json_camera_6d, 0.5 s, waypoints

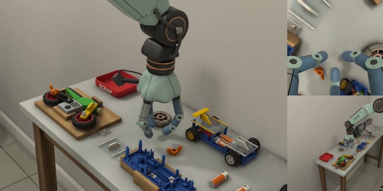R 28 74 899, -5 87 50, 62 -37 70, 30, tips 0 -24 146, 19 11 147, -19 11 147. Base. Camera 1325, 5 -87 -49
{"arm": {"position": [0.028, 0.074, 0.899], "rotation": [-0.785, -0.342, 0.517, 0.618, -0.367, 0.695], "gripper": 0.030, "thumb": [0.000, -0.024, 0.146], "index": [0.019, 0.011, 0.147], "middle": [-0.019, 0.011, 0.147]}, "base": [0.000, 0.000, 0.000]}

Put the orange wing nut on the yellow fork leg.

{"arm": {"position": [0.072, 0.102, 0.863], "rotation": [-0.775, -0.342, 0.532, 0.631, -0.360, 0.687], "gripper": 0.030, "thumb": [0.000, -0.023, 0.146], "index": [0.019, 0.011, 0.146], "middle": [-0.020, 0.011, 0.146]}, "base": [0.000, 0.000, 0.000]}
